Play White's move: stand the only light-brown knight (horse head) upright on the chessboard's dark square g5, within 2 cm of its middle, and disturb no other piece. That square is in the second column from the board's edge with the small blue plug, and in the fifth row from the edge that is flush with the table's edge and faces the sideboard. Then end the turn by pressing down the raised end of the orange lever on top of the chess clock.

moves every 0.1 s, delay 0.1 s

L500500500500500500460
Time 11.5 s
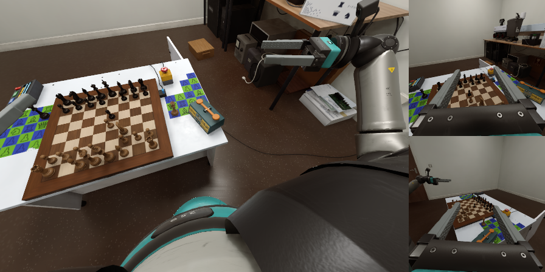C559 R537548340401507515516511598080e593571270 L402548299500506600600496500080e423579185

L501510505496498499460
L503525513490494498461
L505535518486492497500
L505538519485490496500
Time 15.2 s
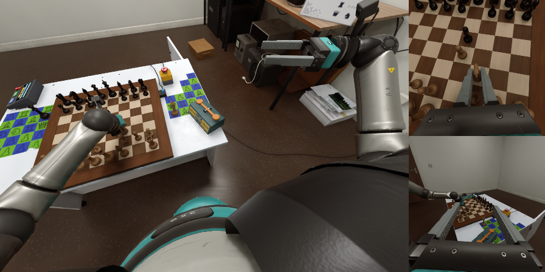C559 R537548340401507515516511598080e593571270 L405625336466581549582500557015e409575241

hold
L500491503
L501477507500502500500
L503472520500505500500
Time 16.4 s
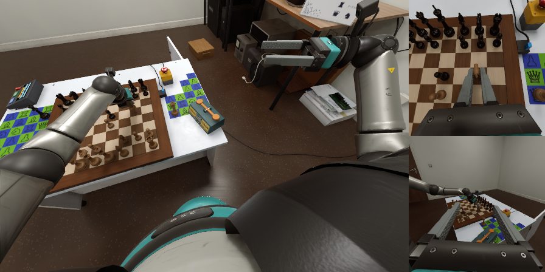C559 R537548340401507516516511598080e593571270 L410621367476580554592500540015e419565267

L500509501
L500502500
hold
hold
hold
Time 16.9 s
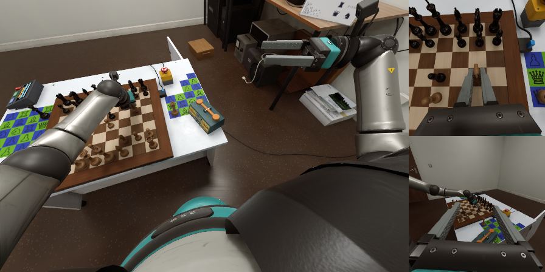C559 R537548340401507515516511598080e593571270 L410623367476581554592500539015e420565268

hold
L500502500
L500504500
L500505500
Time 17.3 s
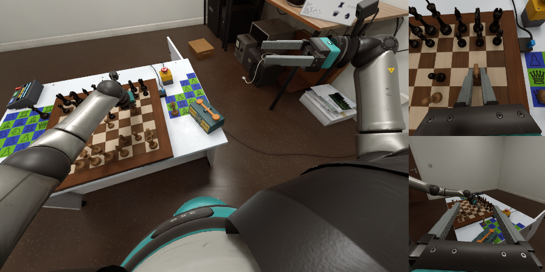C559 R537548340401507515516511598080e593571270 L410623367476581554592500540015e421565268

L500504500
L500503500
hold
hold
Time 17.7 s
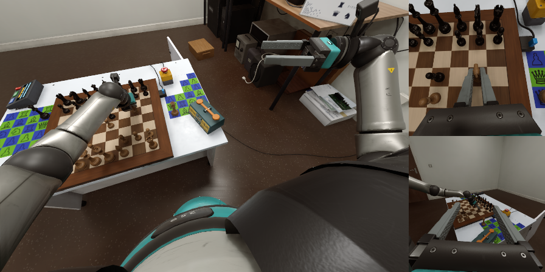C559 R537548340401507515516511598080e593571270 L410625367476580554592500539015e421565268

hold
hold
L500502500
L500503500
L500500500
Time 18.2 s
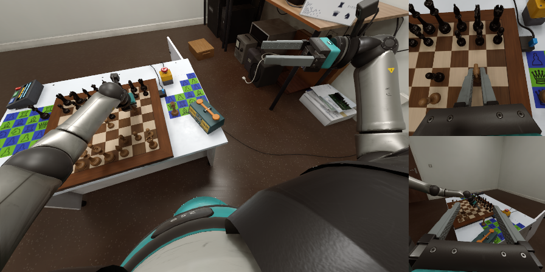C559 R537548340401507515516511598080e593571270 L410625367476580555592500539015e421565268

hold
hold
hold
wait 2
L500500500500500500523
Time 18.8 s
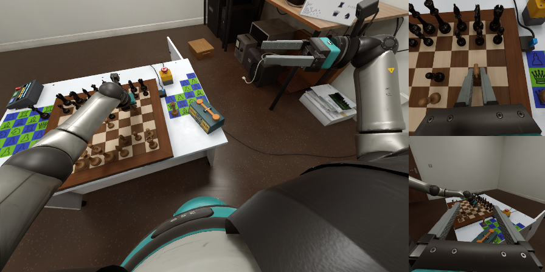C559 R537548340401507515516511598080e593571270 L410625367476581554592500539015e421565268

hold
hold
hold
hold
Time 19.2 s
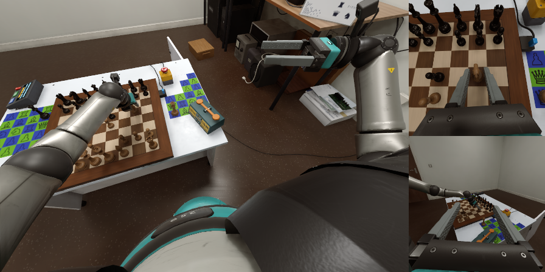C559 R537548340401507515516511598080e593571270 L410625367476581554592500539038e421565268

hold
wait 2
R495516500498503494460 L503487494
R489532501496507489460 L505473487
R487540500496509486460 L507464481
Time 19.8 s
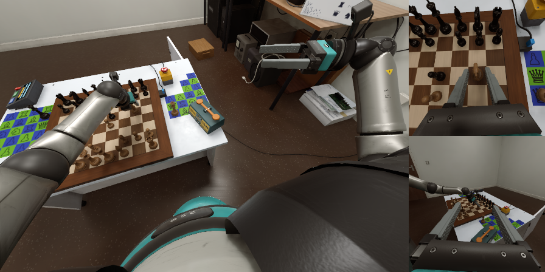C559 R535554341403516520522512597067e594572267 L411619364476580555592500539038e417565265

R487542501496509485460 L509461478499500499500
R487543500495509485460 L510461476498500499500
R487542500495509485460 L510465476497500499500
R488543500495509485460 L509470478
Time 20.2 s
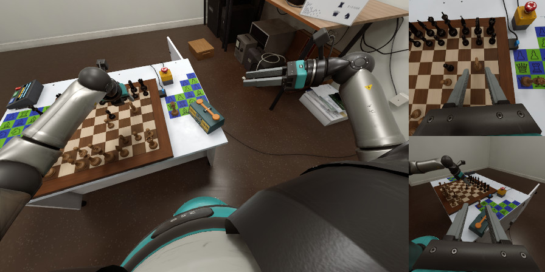C559 R529573341413538530537512592031e596572261 L415603355477582553592500539038e410563259

R488542501495509485500 L507474482498500499500
R488542500495509485500 L504485489
R489542500496509484500e500499502 L502495497
R490542500496509484500
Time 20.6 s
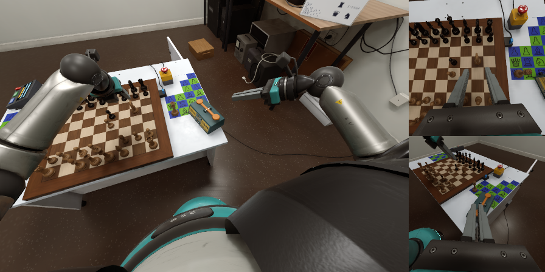C559 R524591341428559537551508586000e597571260 L417596349478583552592500539038e407562257

R490540500495510485500
R490538499495509486500 L500500500
R491534500496508488500
R495520500498505492500
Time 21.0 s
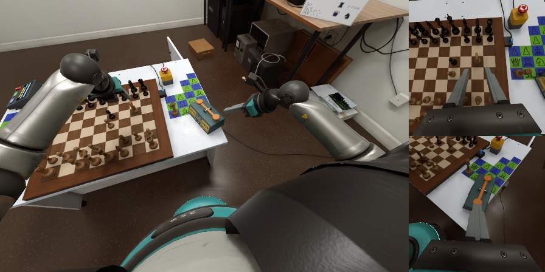C559 R520608340447574541562502578000e593575264 L417596350478583552592500539038e407562257

R499507500
hold
hold
R493505508
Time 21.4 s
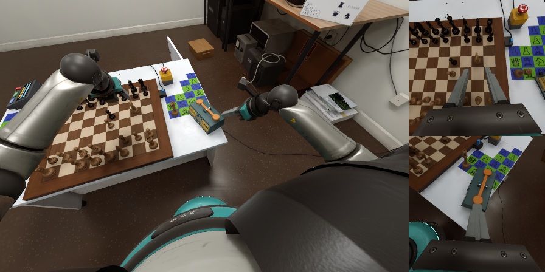C559 R519609340450576541564500577000e592575264 L417596350478583552592500539038e407562257

R485510515
R482513517
R485514514
R490516509
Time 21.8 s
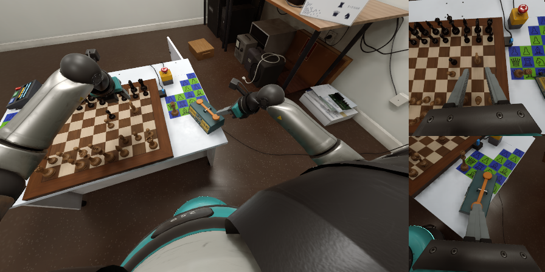C559 R513615346450576541564500577000e584580270 L417596350478583552592500539038e407562257

R495516505
R498514502
R499512501
hold
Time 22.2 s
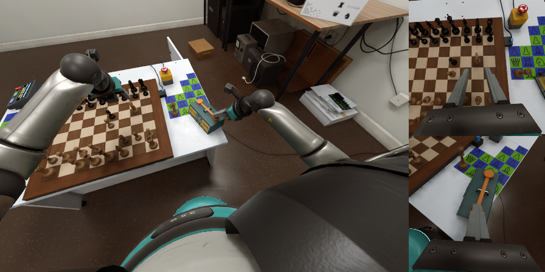C559 R511621348450576541564500577000e582582270 L417596350478583552592500539038e407562257

hold
hold
R507482494500500500540
R513462488500500500540
R518452485500500500540
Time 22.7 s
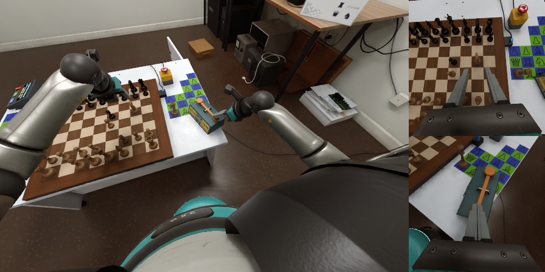C559 R513616346450576542564500577009e586579269 L417596350478583552592500539038e407562257

R519456483500500500540e523481495
R519460483500500500538e521482493
R517466485e517484494
R510480491
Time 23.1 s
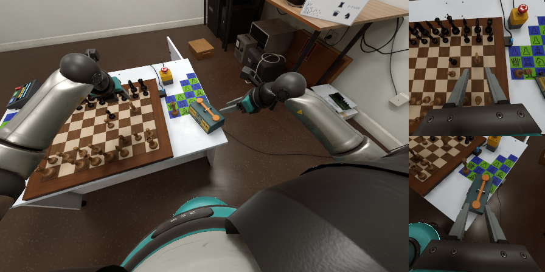C559 R521597340450575542564500577045e595571266 L417596350478583552592500539038e407562257

hold
hold
hold
hold
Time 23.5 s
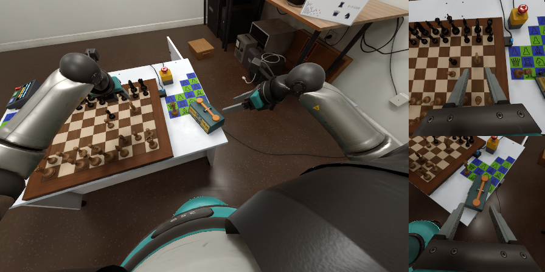C559 R523594338450576542564500577060e596570266 L417596350478583552592500539038e407562257

hold
hold
hold
hold
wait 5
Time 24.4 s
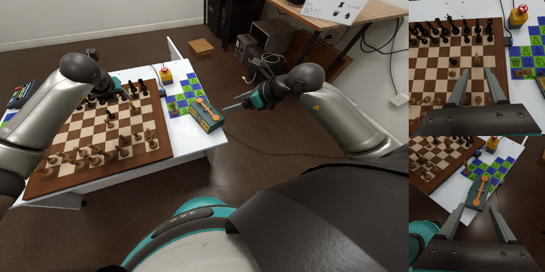C559 R523594338450576542564500577060e596570266 L417596350478583552592500539038e407562257

hold
hold
hold
hold
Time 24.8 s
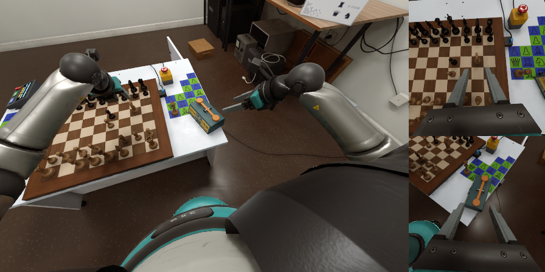C559 R523594338450576542564500577060e596570266 L417596350478583552592500539038e407562257

done
